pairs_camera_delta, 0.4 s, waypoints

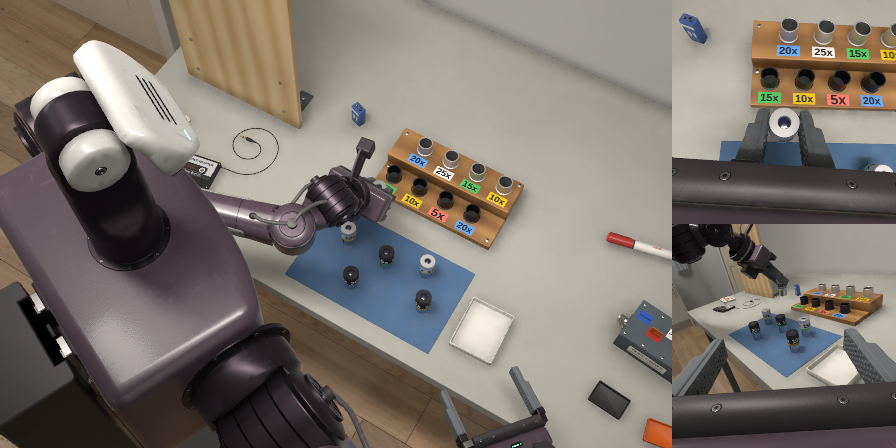R 223 250 1317, -35 -78 52, 94 -26 24, 110. L 75 -63 1519, 39 -13 91, 82 49 -28, 27. Base. Camera 2189, -2 -48 -88

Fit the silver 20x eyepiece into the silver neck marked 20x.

R: position x=+0 y=+1 z=+0 rotation rx=+0.0 ry=+0.1 rz=-0.1 | L: position x=+76 y=-99 z=+47 rotation rx=-2.8 ry=+2.8 rz=+9.1 grip=-26 | base forward=+0 left=+0 turn_left=+0.0
